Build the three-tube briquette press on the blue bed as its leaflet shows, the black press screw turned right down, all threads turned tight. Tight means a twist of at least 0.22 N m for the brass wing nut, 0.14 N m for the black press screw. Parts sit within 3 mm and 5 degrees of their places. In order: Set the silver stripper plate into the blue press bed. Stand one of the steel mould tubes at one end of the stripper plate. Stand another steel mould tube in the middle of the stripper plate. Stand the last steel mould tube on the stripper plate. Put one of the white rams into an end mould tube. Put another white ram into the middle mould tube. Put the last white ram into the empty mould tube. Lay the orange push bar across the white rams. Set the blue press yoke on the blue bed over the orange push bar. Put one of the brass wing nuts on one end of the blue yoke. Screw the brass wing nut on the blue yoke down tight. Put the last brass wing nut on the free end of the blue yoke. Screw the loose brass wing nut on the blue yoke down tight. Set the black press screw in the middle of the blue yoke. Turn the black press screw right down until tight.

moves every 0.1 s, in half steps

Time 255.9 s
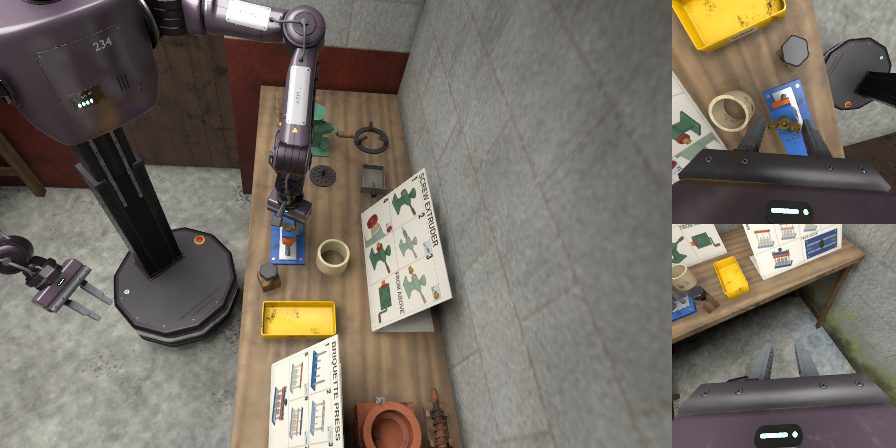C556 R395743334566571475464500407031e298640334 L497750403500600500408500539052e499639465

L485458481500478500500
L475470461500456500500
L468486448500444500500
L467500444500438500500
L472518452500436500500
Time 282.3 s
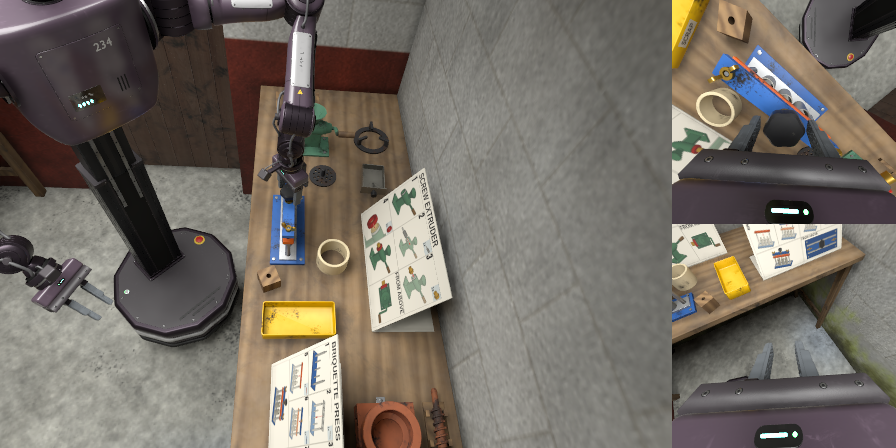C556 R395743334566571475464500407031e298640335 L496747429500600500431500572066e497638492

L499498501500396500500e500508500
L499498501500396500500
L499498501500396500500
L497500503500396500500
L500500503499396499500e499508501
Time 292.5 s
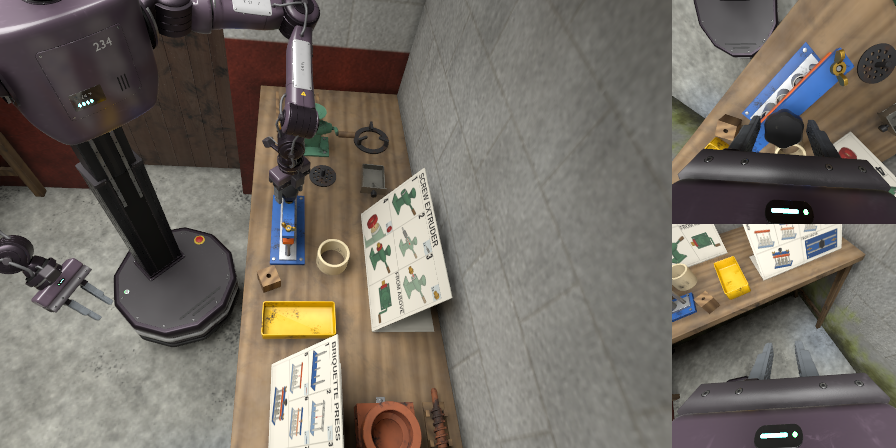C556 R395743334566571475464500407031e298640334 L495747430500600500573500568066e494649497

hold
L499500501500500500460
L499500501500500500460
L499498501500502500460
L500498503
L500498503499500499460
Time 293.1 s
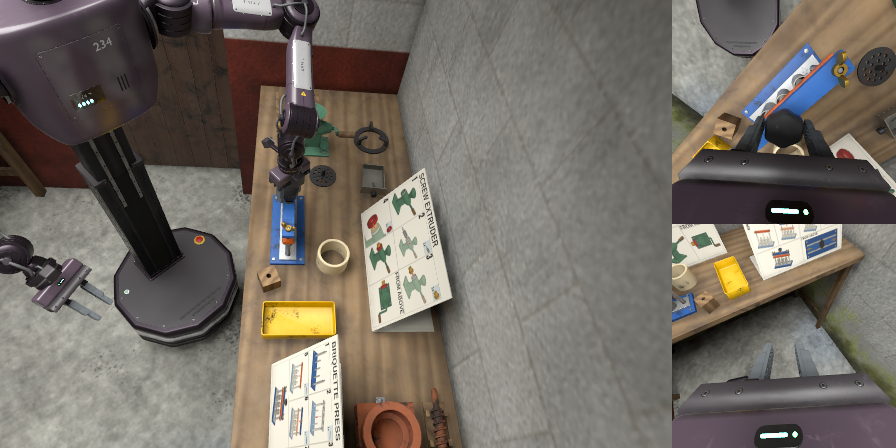C556 R395743334566571475464500407031e298640334 L495747429500600500573500569052e495649497

L499500501499500499490e503492497
L499500501500500500490e503496494
L499500501500500500490e502500496
hold
hold
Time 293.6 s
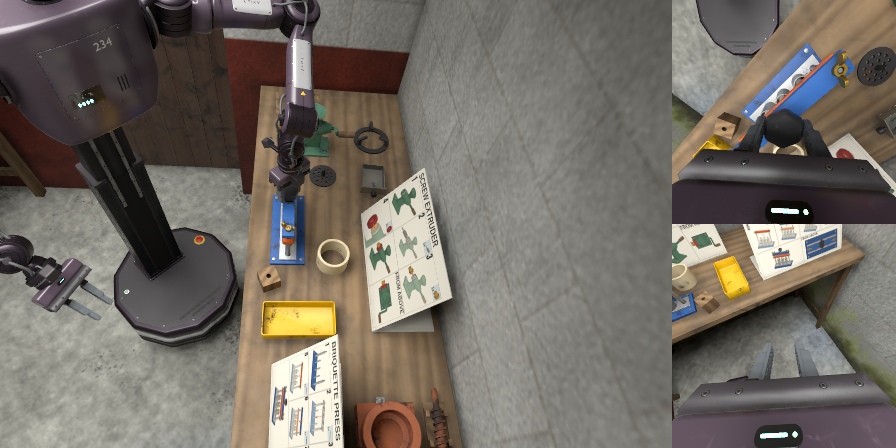C556 R395743334566571475464500407031e298640334 L495747429500600500573500569051e495648497

hold
hold
L499500501500544500500
L499500501500590500500
L499500501500602500500
L499500501500604500500
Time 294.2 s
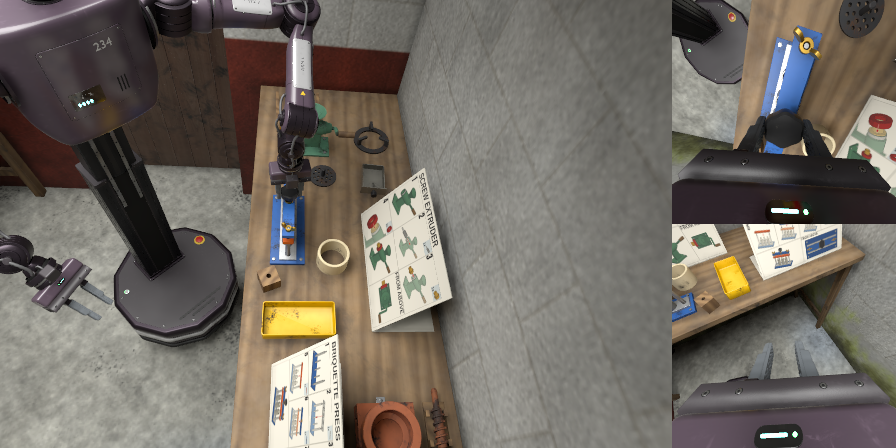C556 R395743334566571475464500407031e298640334 L496747429500600500599500512051e495648497

L499500501500604500500e505488493
L499500501500604500500
L499500501500604500500
L499500501500604500500
L499500501500604500500
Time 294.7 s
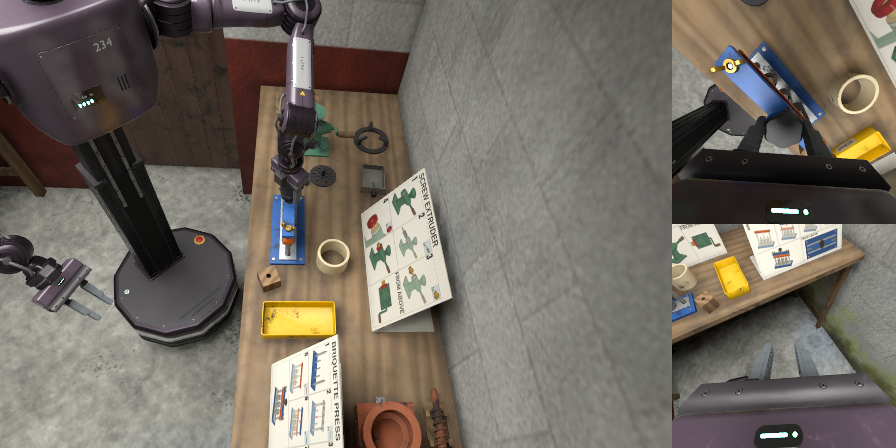C556 R395743334566571475464500407031e298640335 L496747429500600500563500422051e495646496

L499500501500604500500e503492494
L499500501500604500500
L499500501500604500500
L497500503500604500500e503492492
L497500503500604500500
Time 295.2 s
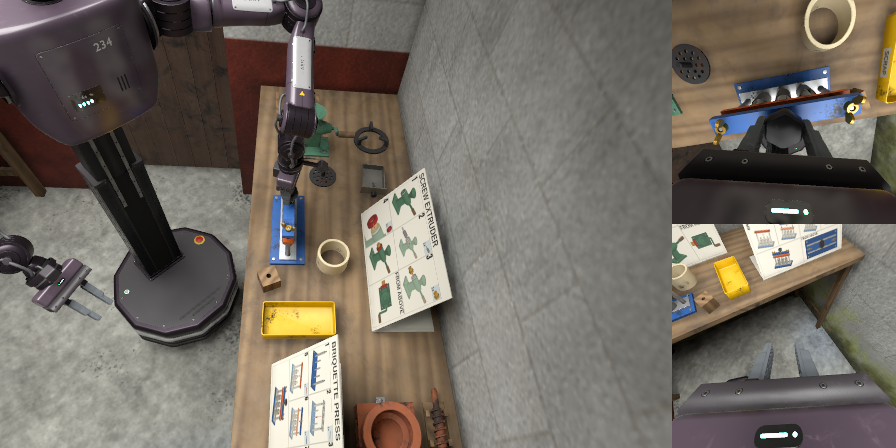C556 R395743334566571475464500407031e298640334 L496748429500600500468500405051e496644495

L497500503500606500500
L497500503500606500500e503490492
L497500503500604500500
L497500503500604500500
L497500503500604500500
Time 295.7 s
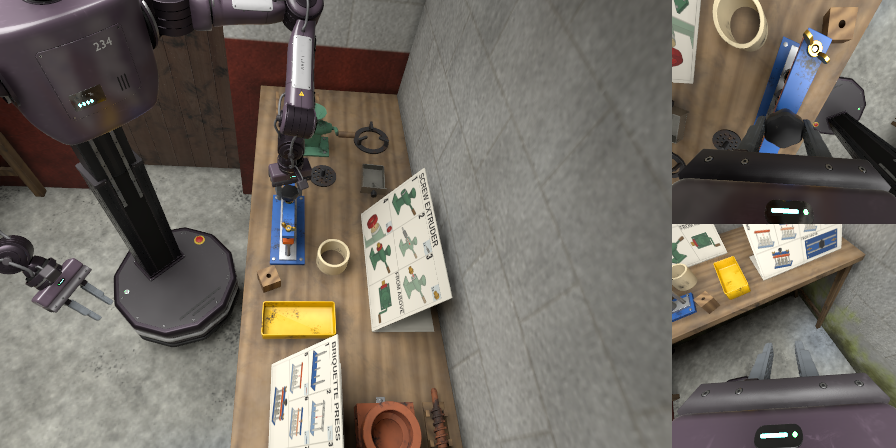C556 R395743334566571475464500407031e298640334 L496748429500600500403500477051e496642494

L497500503500604500500e505486490
L498500504500604500500
L500500503500604500500
L500500503500604500500
L500500503500604500500
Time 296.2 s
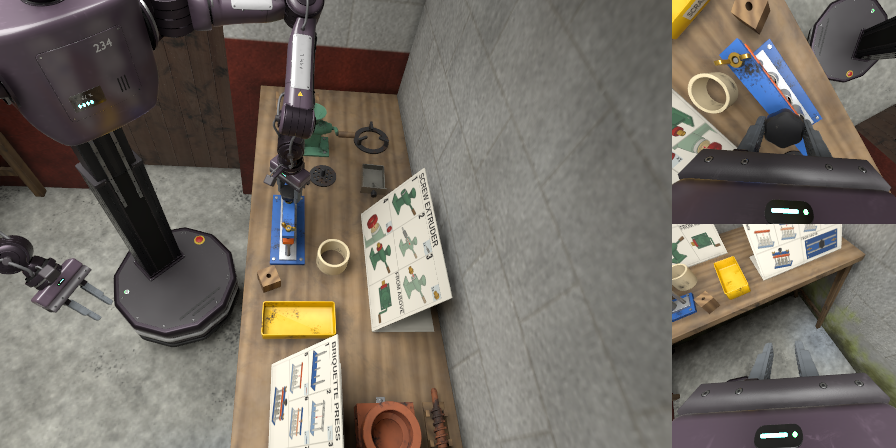C556 R395743334566571475464500407031e298640335 L495748429500600500428500570051e497639492

L500500503500604500500e503488489
L500500503500596500500
L500500503500560500500
hold
hold
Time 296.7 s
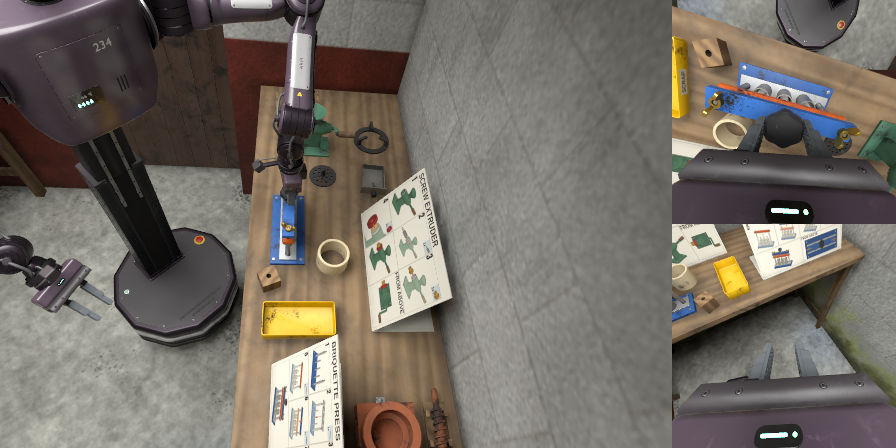C556 R395743334566571475464500407031e298640334 L495748429500600500477500597051e497637491

hold
L500500503500500500515
hold
hold
hold
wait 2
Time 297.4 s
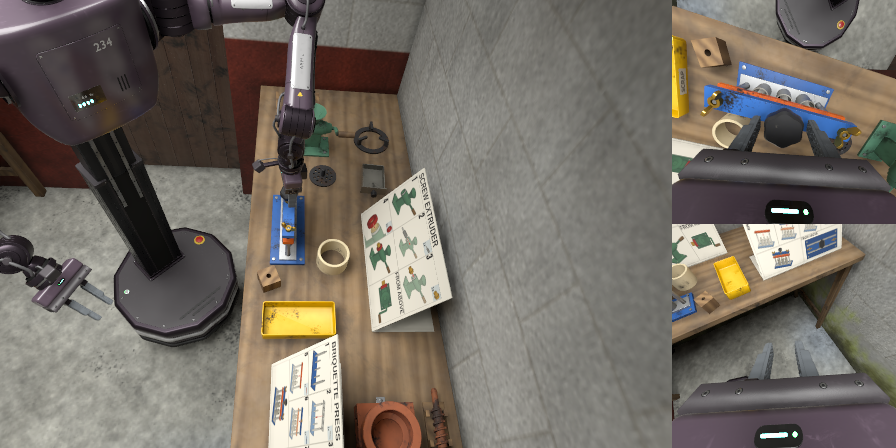C556 R395743334566571475464500407031e298640335 L496748430500600500477500597066e497637491

L497498500499480499500
L497498500499442499500
L499498501500418500500e503504500
L500500503499410501500
L500500503500410500500
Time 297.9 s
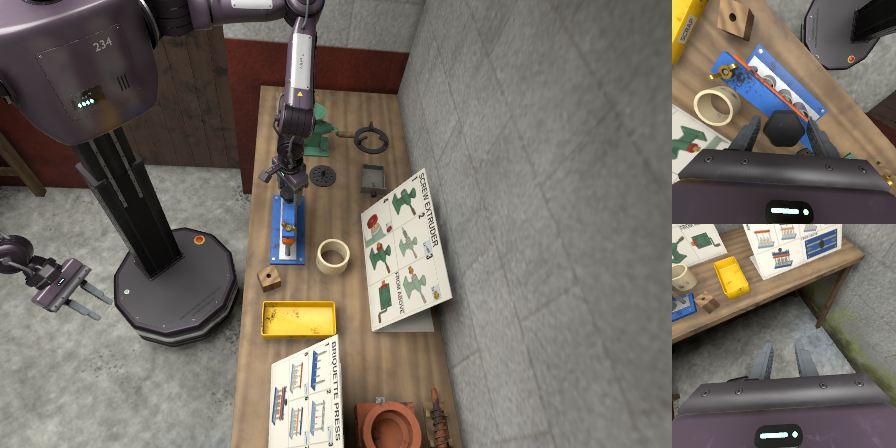C556 R395743334566571475464500407031e298640334 L496748429500600500436500577066e497638492

L498498504500410500500
L499498501500410500500
L499500501500410500500e500508497
L499500501500410500500
L499498501500410500500
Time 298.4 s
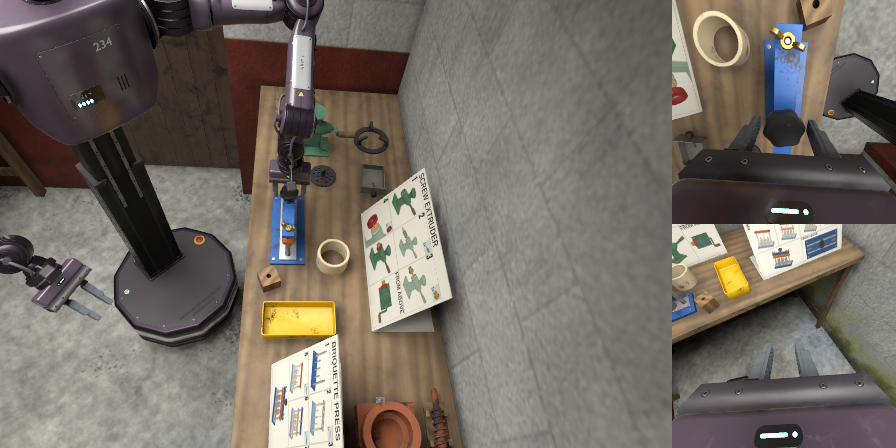C556 R395743334566571475464500407031e298640334 L496748430500600500400500500066e497641493

L499498501500410500500
L499498501499410499500e500502500
L500500503499432499500
L499500501500468500500
hold
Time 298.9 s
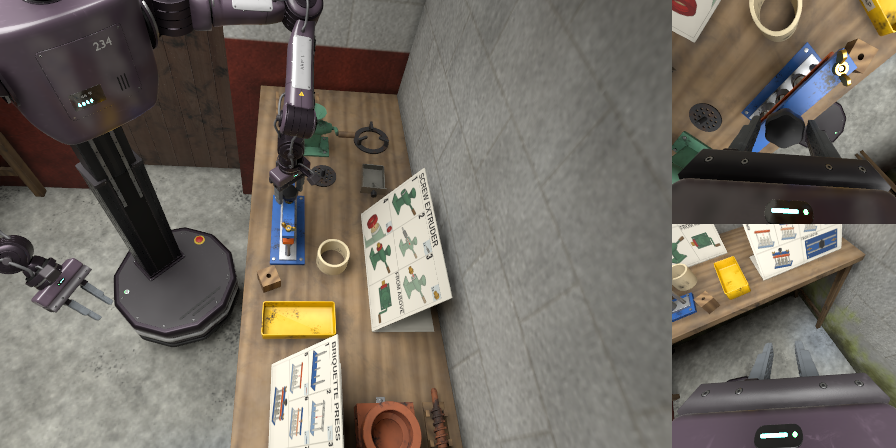C556 R395743334566571475464500407031e298640334 L496748430500600500427500431066e496642494

hold
L499498501500502500460
L499498501500502500460
L499498501500500500460
hold
